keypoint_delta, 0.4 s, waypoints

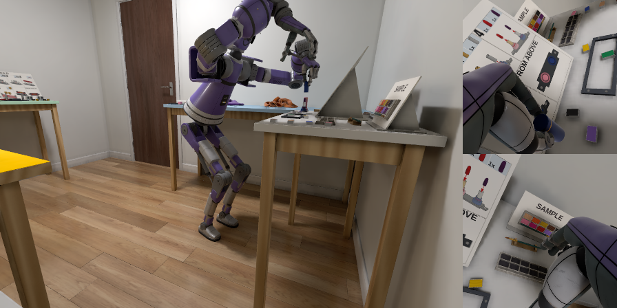R 242 -147 862, 0 100 0, 78 0 -62, 96, tips 15 -12 123, 21 106 124, 4 106 125, -13 107 122. L 391 -74 1163, -1 100 0, -29 0 96, 9, tips 15 -28 124, 16 -59 125, 7 -45 62, -10 -43 55. Base. Camera 929, 1 26 97, 100 -2 0

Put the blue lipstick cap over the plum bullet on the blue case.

R500501500500499500500499500 L547510654500500492499501511t502488497i502511496m500500500r500500500 B500500500
